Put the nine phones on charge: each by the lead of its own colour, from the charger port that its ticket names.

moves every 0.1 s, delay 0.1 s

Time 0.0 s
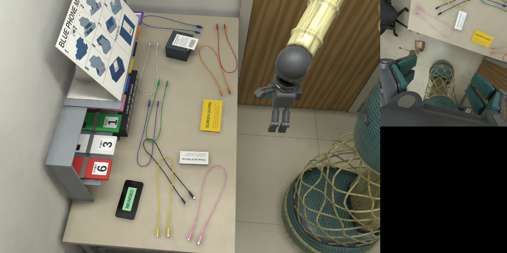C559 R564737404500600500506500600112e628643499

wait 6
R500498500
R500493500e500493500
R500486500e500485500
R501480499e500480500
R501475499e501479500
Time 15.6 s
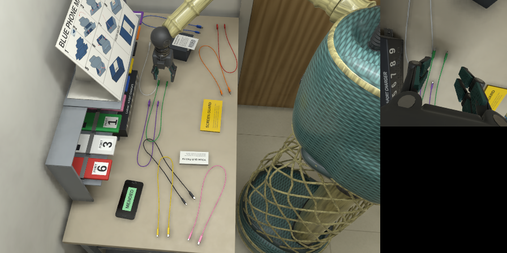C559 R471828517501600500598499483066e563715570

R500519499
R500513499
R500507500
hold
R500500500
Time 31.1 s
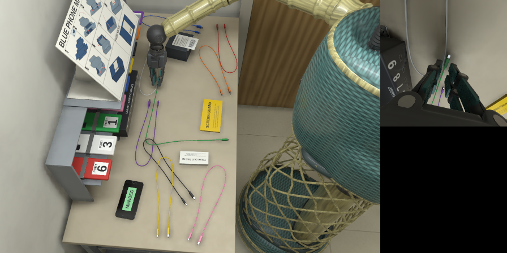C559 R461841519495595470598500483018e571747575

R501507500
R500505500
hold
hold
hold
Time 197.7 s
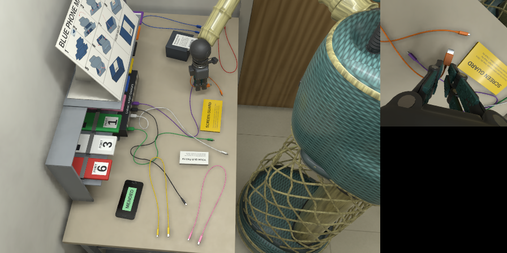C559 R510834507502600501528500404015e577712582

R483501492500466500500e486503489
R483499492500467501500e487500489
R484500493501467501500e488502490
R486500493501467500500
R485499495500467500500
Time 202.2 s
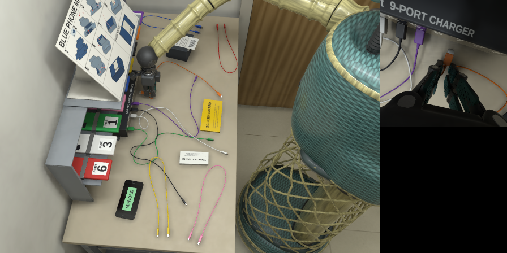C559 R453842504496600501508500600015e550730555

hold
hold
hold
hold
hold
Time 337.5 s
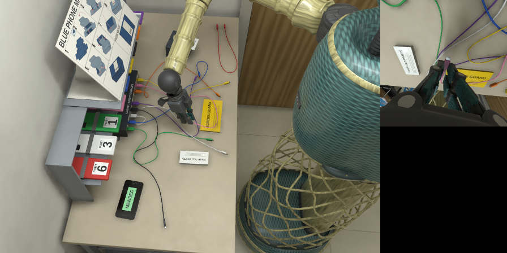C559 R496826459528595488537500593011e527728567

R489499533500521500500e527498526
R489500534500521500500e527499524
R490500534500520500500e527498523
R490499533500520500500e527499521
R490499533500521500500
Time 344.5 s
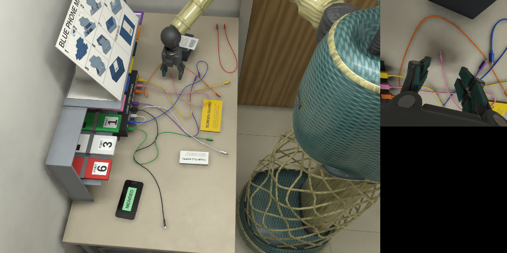C559 R479837528500600500597500474066e564725595

hold
hold
hold
hold
hold
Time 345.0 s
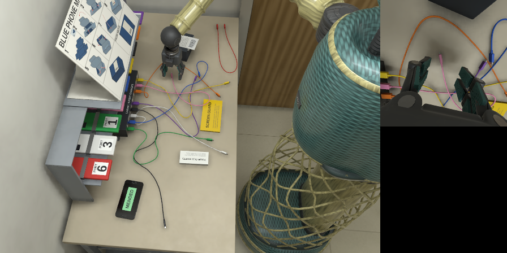C559 R479837528500600500597500474066e564725595

hold
hold
hold
hold
hold
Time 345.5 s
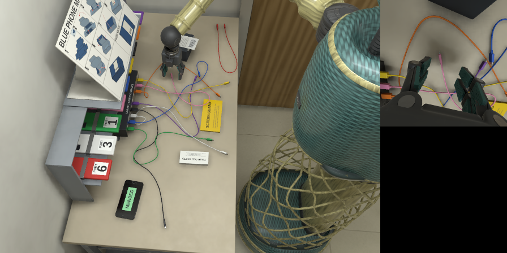C559 R479837528500600500597500474066e564725595

hold
hold
hold
R501494499e503503502
R501488499e507501504
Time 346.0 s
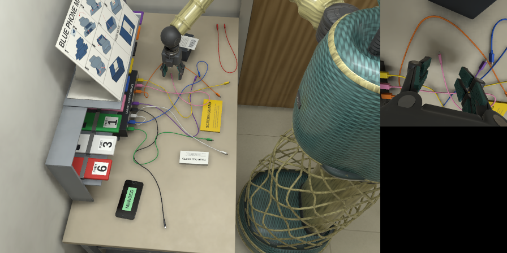C559 R479837528500600500597500474066e564725595

R501479499
R499471499
R500470499
R500470499
R500477499
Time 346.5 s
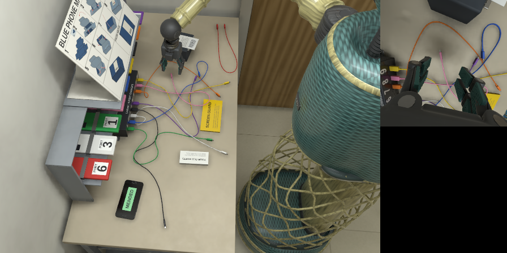C559 R479825528500600500597500474066e567722597

R500485500e504499502
R500493500
hold
hold
B500500497
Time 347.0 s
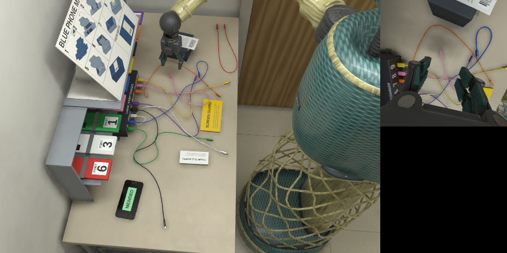C559 R479818528500600500597500474066e569721598

B500500487
B500500473
R502499501 B500500460
B500500449
R502499501 B500500439
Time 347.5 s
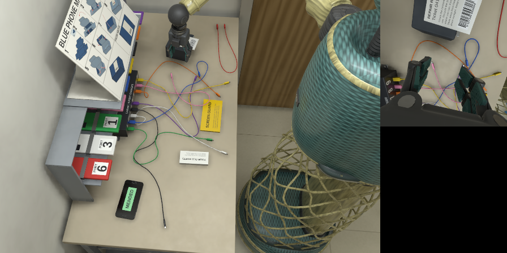C559 R490818543500600501594500465066e582721602

B500500432
B500500428
B500500427
R500500499 B500500428
B500500433
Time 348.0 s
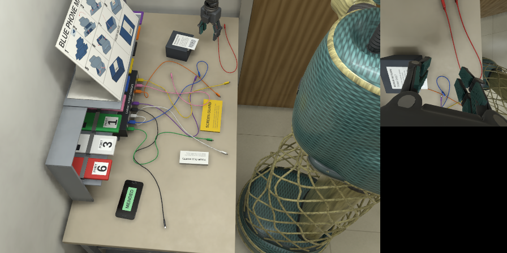C559 R527818578500600500581500442066e630721611

B500500440
B500500450
R499499498500500500500 B500500462
R498499498 B500500476
B500500489
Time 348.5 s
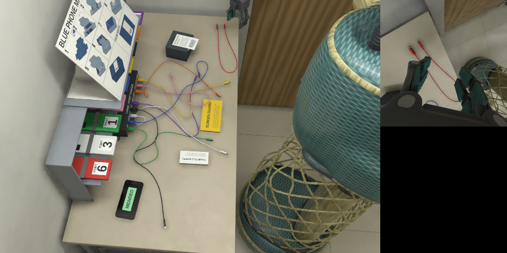C559 R558818596500600500569500427066e670721608

R497500499
hold
hold
hold
R496501501500496500500
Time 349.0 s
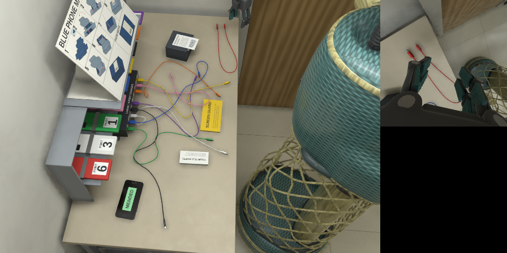C559 R560818597500600500568500427066e673721608

R491504503500492500500
R484507506500486500500
R479510509500479500500
R473513512500473500500
R470515514500470500500e468507502
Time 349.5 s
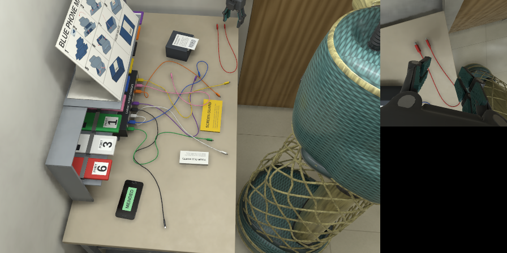C559 R552822600500600500585500447066e665721609

R469515516501469500500e467508501
R472516516501471501500e469507500
R477517513500476501500
R482518509500482500500
R489517506501489500500
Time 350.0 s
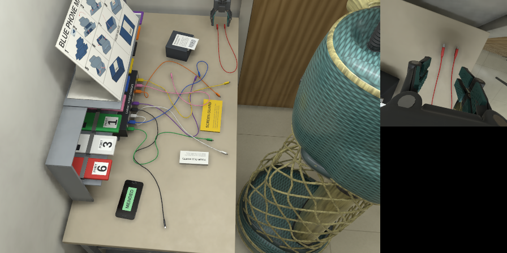C559 R537831608500600499600500496066e648724609

R495514503501494501500e494509499
R498507501e500507500
R500503499
hold
R499498500
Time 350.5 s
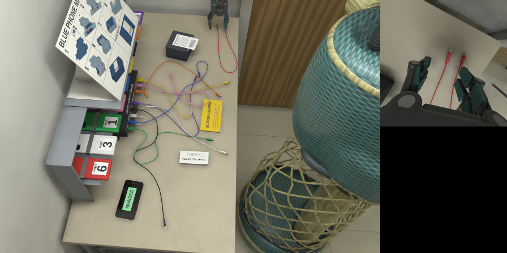C559 R535837609500600500600500505066e644728608

R501500500
hold
hold
hold
R501501499500500501460
R502502499500500503460
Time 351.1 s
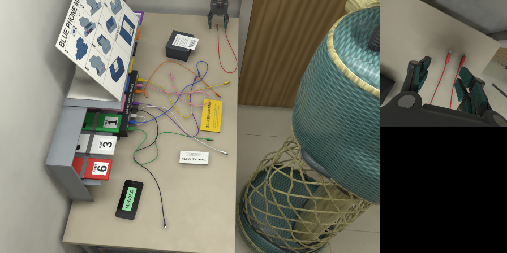C559 R535837610500600500600500505066e644727608

R504503499500500507460
R505505500500500510473
R506506500499500511500
R505507499499500512500
R505507499500500512500
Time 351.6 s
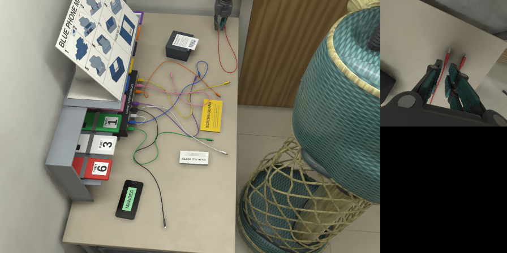C559 R537839610486599499599514505018e653729609

R505506499500500510500
R505504500499500508500
R503503500500500505500
R501502500500500503500
R500500499
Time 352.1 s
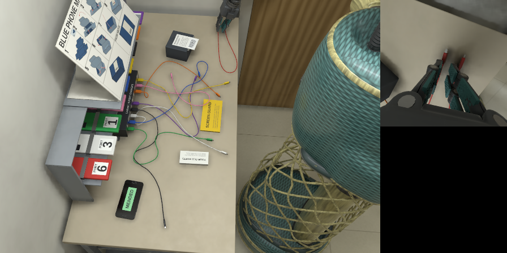C559 R539842610470595499595530504018e663731608

hold
hold
hold
R500500500
R500501500
R499502499
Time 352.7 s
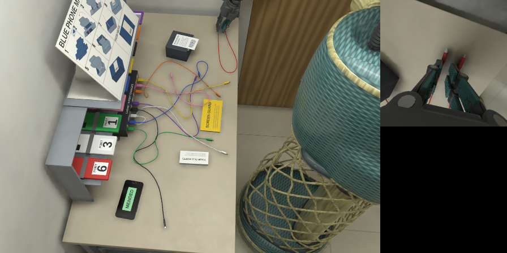C559 R540842610469595499595531504018e664732608

hold
R500501499
R500502500
R500502500
R500502499
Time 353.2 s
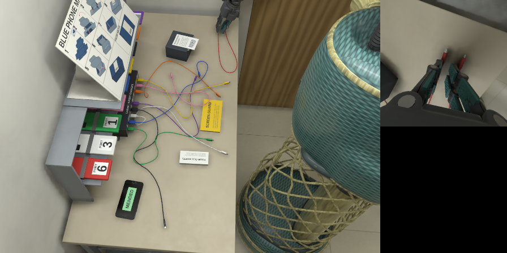C559 R539844610469595499595531504018e664732608

R500500499
hold
R500500500
hold
hold
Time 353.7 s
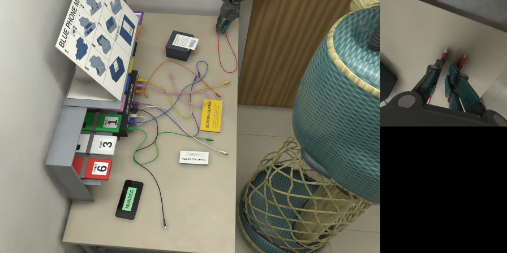C559 R540844610469595499595531504018e664732608

hold
R500500500500499499500
R499501500
R497501500
R496501499
R495501499
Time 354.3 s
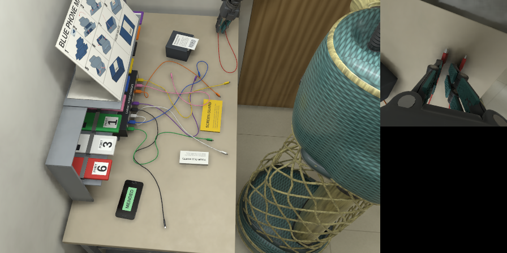C559 R539844610470595498595530505018e663732608

R494501499
R495502499
R496503499
R497504499500500497500
R498504499500500494496
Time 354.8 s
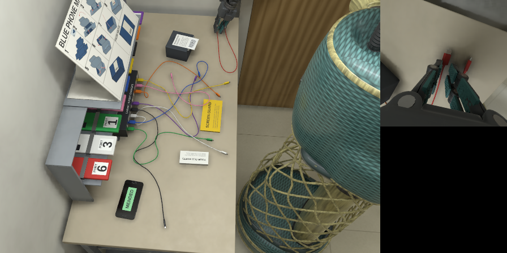C559 R536844610470595499595530505019e660732609

R498504499500500495500
R497501499500500497500
R499501499500500496500
R499500499500500495500
R498500499501500492500
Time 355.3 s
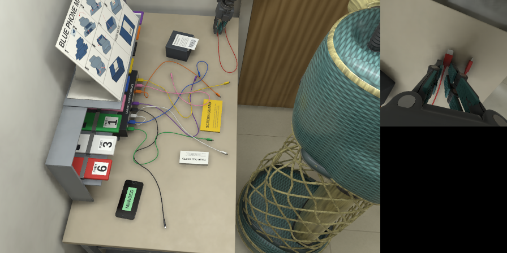C559 R536845609479598499598522505016e654732609

R497499499501500488500
R496500499501500486500
R496500499501500487500e471500497
R498502499501500492500
R500503500
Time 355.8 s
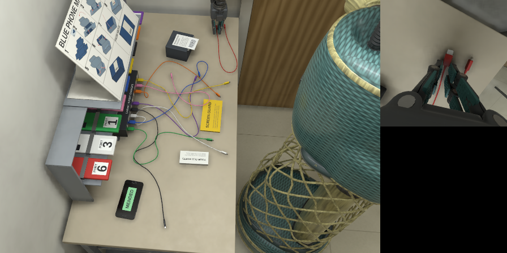C559 R534846609499600500600501505016e641730608

R501504499
R501504500
R501504500500500499492
R501504500500500499492
R500504500500500500492
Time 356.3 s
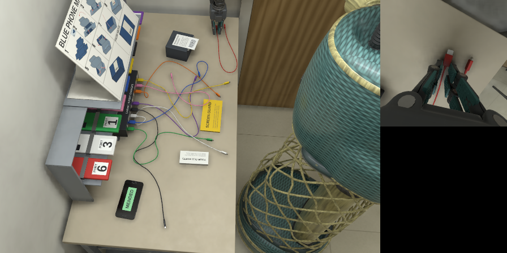C559 R534846609501600501600499506015e639730608

hold
hold
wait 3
R501500500
R501494499
R500483496
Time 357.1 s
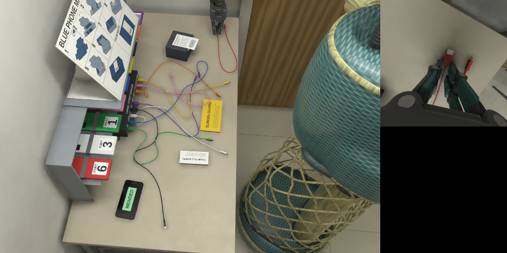C559 R534846609501600501600499506015e639730608

R500472492
R500462486e512484502
R500456480e512483501
R501453475
R501452471499499500500e509479500
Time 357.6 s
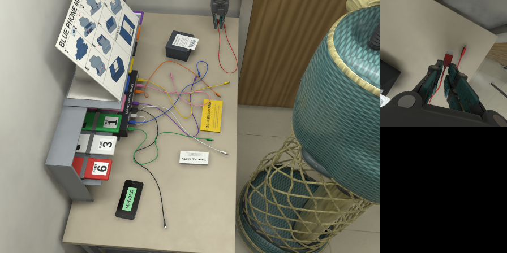C559 R535827603500600502600500505015e644723608

R501459464499497499500e506484500
R500464459499494499500e502488500
R498473453500489500500e494487499
R497484446500486500500e487491498
R496488443499483499500e482494498
